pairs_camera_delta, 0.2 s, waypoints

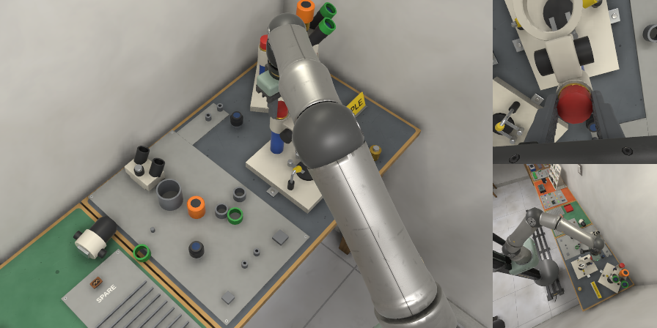R 78 -128 1228, 0 57 82, -80 49 -34, 34. Base. Camera 1118, 1 -56 -83

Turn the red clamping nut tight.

position x=+1 y=-1 z=+0 rotation rx=-0.1 ry=+8.4 rz=+12.4 grip=-34 | base forward=+0 left=+0 turn_left=+0.0
